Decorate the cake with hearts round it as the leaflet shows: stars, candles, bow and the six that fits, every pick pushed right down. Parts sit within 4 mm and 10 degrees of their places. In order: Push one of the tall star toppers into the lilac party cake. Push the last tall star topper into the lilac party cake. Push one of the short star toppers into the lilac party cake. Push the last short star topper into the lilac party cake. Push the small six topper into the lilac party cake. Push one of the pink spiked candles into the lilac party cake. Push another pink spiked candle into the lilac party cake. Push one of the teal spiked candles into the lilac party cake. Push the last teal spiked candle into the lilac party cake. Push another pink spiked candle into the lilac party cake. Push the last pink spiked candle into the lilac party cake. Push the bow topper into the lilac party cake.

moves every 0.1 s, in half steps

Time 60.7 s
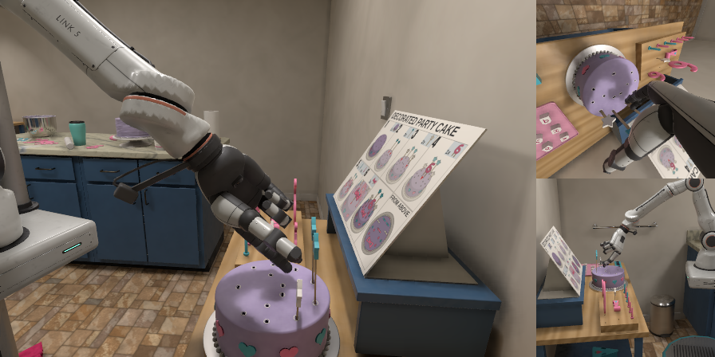C516 R508561355576550459505558581135t522487676i533648677m508640678r486557594l470556584e377454386

hold
hold
R496500516504506498500t500505501i500495501m500493500
R493502534506514496500t500510501i500489501m500488500
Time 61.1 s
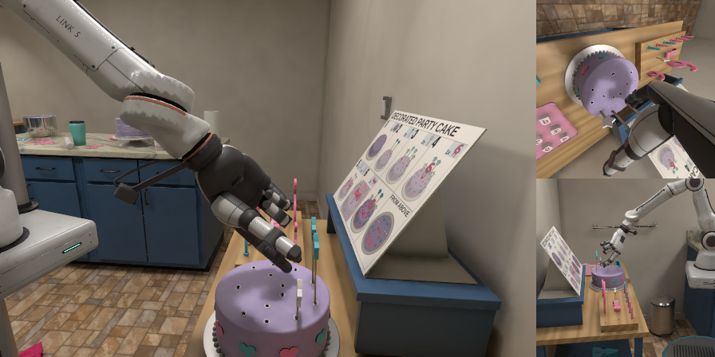C516 R508561357575551458507557582136t521486676i534647678m509647677r486557594l470555584e377453386

R491502544508518496500t500513501i500487500m500487500
R489500546510518496500t500513500i500489499m500487500
R489500546510520496500t500512500i500489500m500487500
R489502546508520496500t500513500i500487500m500488500
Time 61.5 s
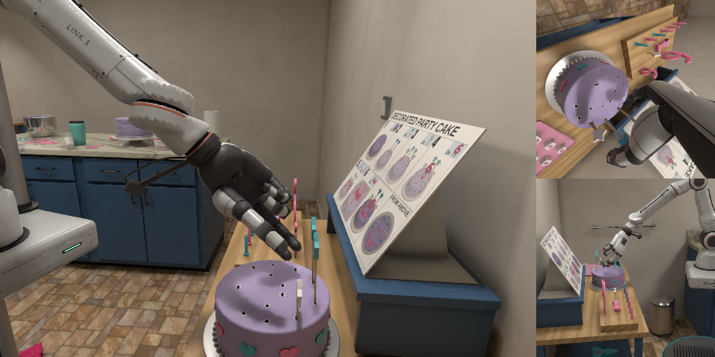C516 R506562365571551451519552583109t521501677i533631678m508631677r486557594l470555584e374452390

R491502546508518494500t500513500i500486500m500488500
R491500548510518494500t500512500i500488500m501488500
R491500546510516496500t500510500i500487500m501488500
R491500546508516496500t500510500i500488500m500488500
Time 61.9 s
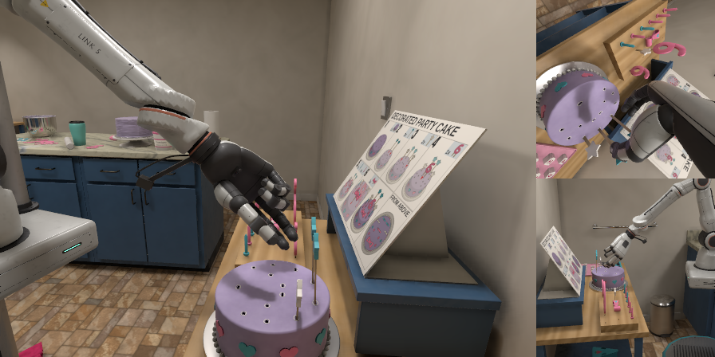C516 R504563376564552444535545582073t521518677i534612678m509613678r486557594l470555584e372451393

R493500546508518496500t500510500i500488500m500488500
R493498548510518494500t500509500i500489500m500489500
R493498546510516496500t500509500i500489500m500489500
R493496546508516494500t500510500i500488500m500489500
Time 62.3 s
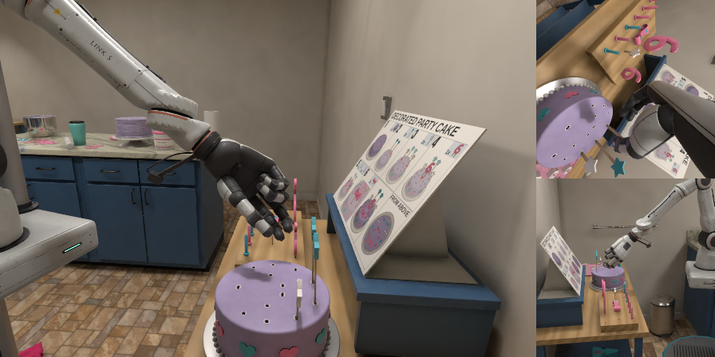C516 R503564386558554439548538579046t521530677i534597678m509598678r486557594l470555584e371451396

R495496546508518494500t500510500i500495500m500490500
R495498546510518496500t500511500i500495500m500495500
R497498546510516496500t500501500i500498500m500499500
R497498546508516494500t500504499i500495499m500497499r500501498l501500498
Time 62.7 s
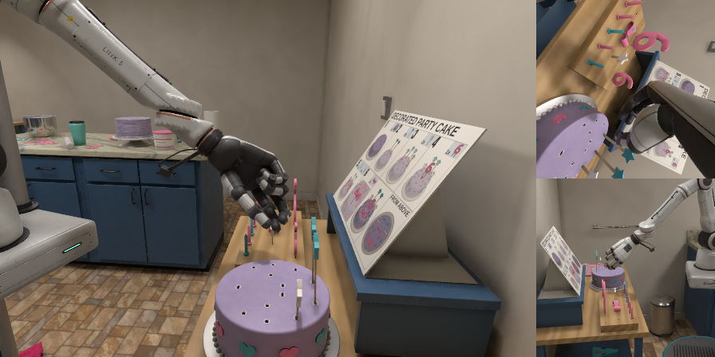C516 R502564396551556435560531574026t522541677i534589678m509589678r486557594l470555584e372451399

R497498546508518494500t500503500i500499500m500499500r500501500l501500500
R497500546508518494500t500504500i500499500m500499500
R497498546510518494500t500500501i500501501m500501501r500500501
R499498544510518494500t500501500i500499500m500499500
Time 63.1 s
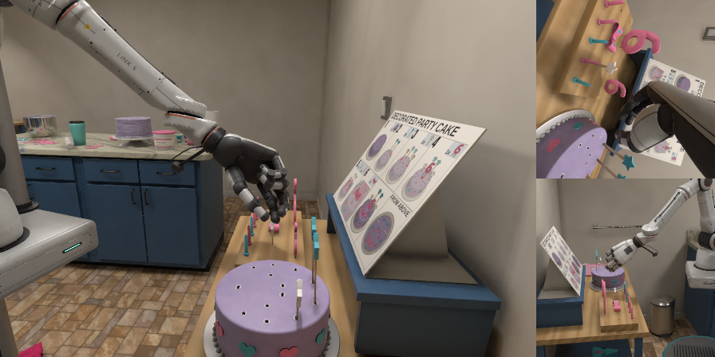C516 R501564407543559432572523566022t522544677i534587678m509588678r486557594l470556584e374452403

R501498544508518496500i500501500m500501500
R501500544508520496500
R501500544510520494500i500501500m500501500
R501500544510520492500
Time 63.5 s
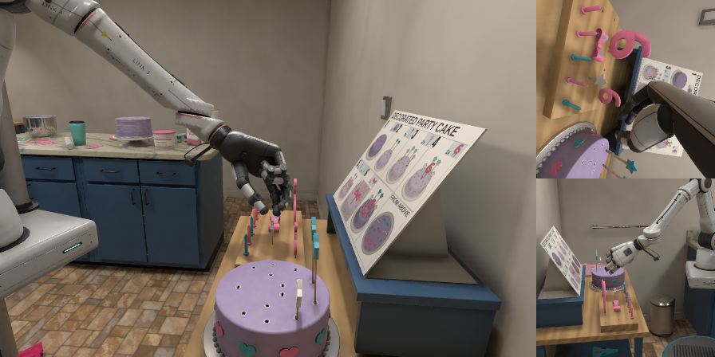C516 R501565417535562430582516555022t522545677i534588678m509588678r486557594l470556584e378454409

R501500544510520494500
R503500540510520494500
R503502540510522494500
R503504538508522494500
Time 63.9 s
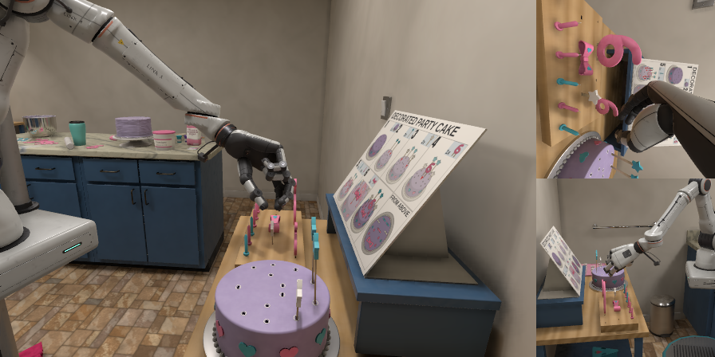C516 R502565426526566430591508542022t522545677i534588678m509588678r486557594l470556584e383457415

R505506536508520494500
R505508536510520494500
R505510534510522496500
R505514530508520496500
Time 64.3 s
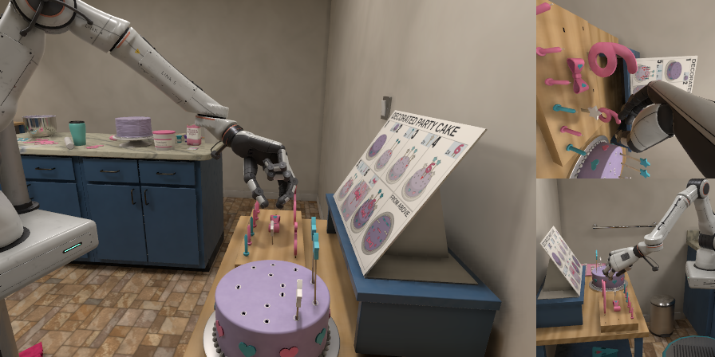C516 R503568434517570431596502526022t522545677i534588678m509588678r486557594l470556584e388462421

R505520524508520496500
R502522518506520498500
R502522510504516498500
R500518506502508498500
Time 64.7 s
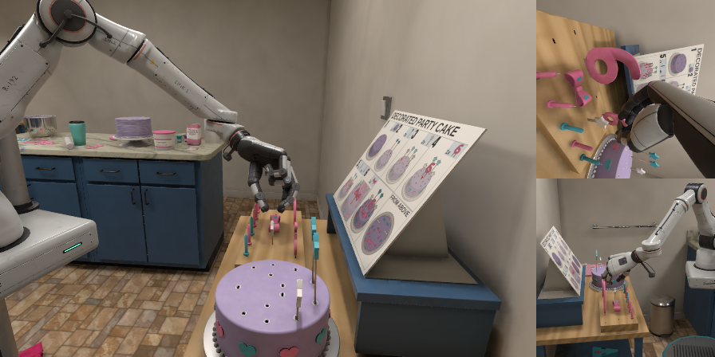C516 R504573439508573432599500512022t522545677i534588678m509588678r486557594l470556584e393467427

R498512502
R498504500500500500500
hold
R498498498
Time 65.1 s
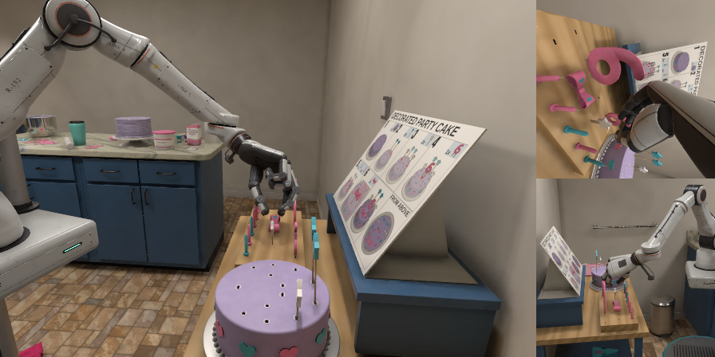C516 R504575439507573432599500510022t522545677i534588678m509588678r486557594l470556584e395469427

hold
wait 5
R498508498
R498518498
R496526500
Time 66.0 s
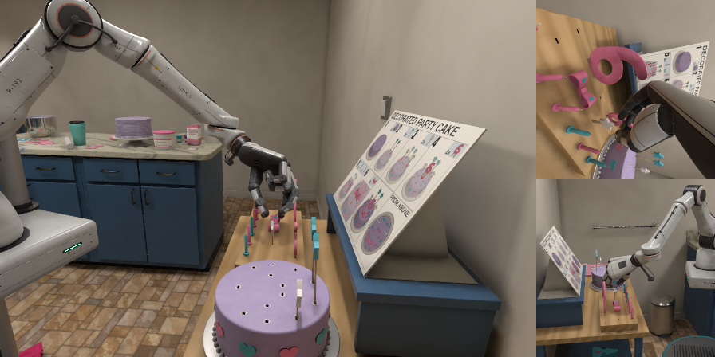C516 R504577439507573432599500510022t522545677i534588678m509588678r486557594l470556584e395469428

R496528500502500500500
R496530500
R496530498
R498528498
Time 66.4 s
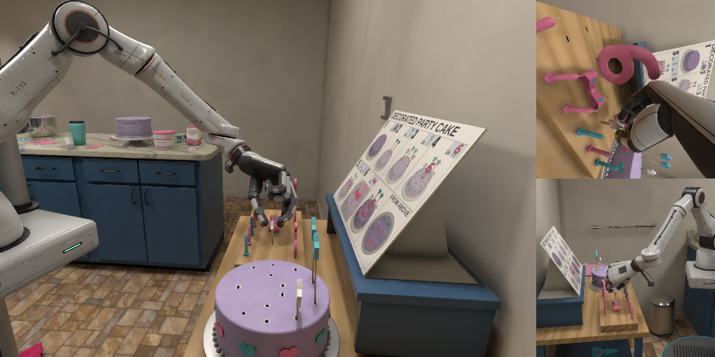C516 R503584440507574433599500510022t522545677i534588678m509588678r486557594l470556584e398472430

R498522498500500500500t500503500i500497500m500498500
R498514498t500505500i500495500m500495500
R498506500i500495500
Rt499504500i500495500m500495500
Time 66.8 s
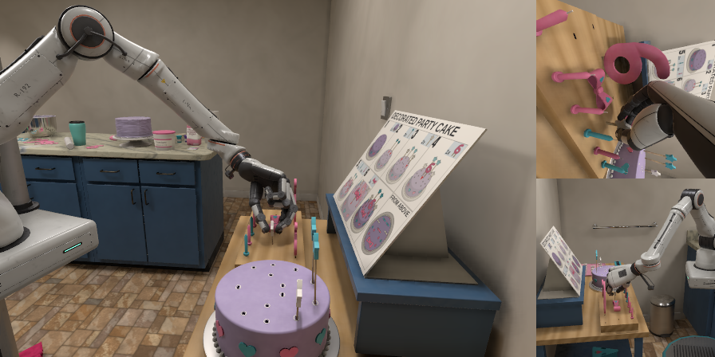C516 R503588439507574433599500510015t522548677i534584678m509585678r486557594l470556584e399474431

Rt499504500i500495500m500495500
Rt500504500i500495500m500495500
Rt500504500i500494500m500495500
Rt501500500i500499500m500495500
